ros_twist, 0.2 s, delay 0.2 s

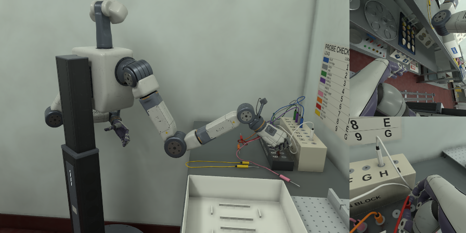R 452 -692 80, 56 1 -83, 3 -100 1, 2, tips 17 34 107, 18 57 109, 7 46 63, -10 44 56, -22 42 50. L 98 27 15, -83 -56 -4, -51 73 46, 96, tips 15 12 123, 21 -106 124, 4 -106 125, -13 -107 122, -28 -104 102. Base. Camera -656 -1246 591, 64 70 -31, 74 -67 1

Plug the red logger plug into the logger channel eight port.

right_twist: {linear: {x: 0.024, y: 0.005, z: -0.015}, angular: {x: -0.01, y: -0.02, z: 0.00}}
right_gripper: {position: 0.000}
right_thumb: {thumb_x: 0.000, thumb_y: 0.000, thumb_z: 0.000}
right_index: {index_x: 0.000, index_y: 0.000, index_z: 0.000}
right_middle: {middle_x: 0.000, middle_y: 0.000, middle_z: 0.000}
right_ring: {ring_x: 0.000, ring_y: 0.000, ring_z: 0.000}
right_little: {little_x: 0.000, little_y: 0.000, little_z: 0.000}
left_twist: {linear: {x: 0.000, y: 0.000, z: 0.000}, angular: {x: 0.00, y: 0.00, z: 0.00}}
left_gripper: {position: 0.096}
left_thumb: {thumb_x: 0.000, thumb_y: 0.000, thumb_z: 0.000}
left_index: {index_x: 0.000, index_y: 0.000, index_z: 0.000}
left_middle: {middle_x: 0.000, middle_y: 0.000, middle_z: 0.000}
left_ring: {ring_x: 0.000, ring_y: 0.000, ring_z: 0.000}
left_little: {little_x: 0.000, little_y: 0.000, little_z: 0.000}
cmd_vel: {linear: {x: 0.000, y: 0.000}, angular: {z: 0.00}}
